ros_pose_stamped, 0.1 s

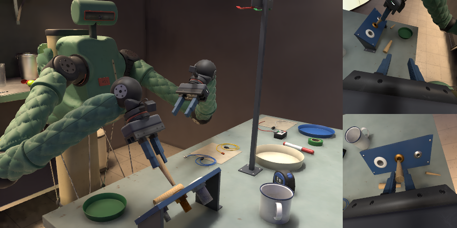R 795 -548 163, 56 -10 -82, -18 -98 0, 21. L 718 -275 223, -6 -79 -61, -99 14 -7, 45. Camera 1184 -1162 501, -48 84 -27, 87 50 0
right_pose: {position: {x: 0.7948, y: -0.5482, z: 0.1631}, orientation: {x: 0.951, y: -0.087, z: 0.297, w: 0.026}}
right_gripper: {position: 0.0205}
left_pose: {position: {x: 0.7175, y: -0.2746, z: 0.2225}, orientation: {x: 0.577, y: -0.689, z: 0.312, w: 0.308}}
left_gripper: {position: 0.0450}

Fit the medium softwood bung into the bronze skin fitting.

right_pose: {position: {x: 0.8035, y: -0.5520, z: 0.1541}, orientation: {x: 0.951, y: -0.087, z: 0.297, w: 0.026}}
right_gripper: {position: 0.0004}
left_pose: {position: {x: 0.7176, y: -0.2745, z: 0.2225}, orientation: {x: 0.577, y: -0.689, z: 0.312, w: 0.308}}
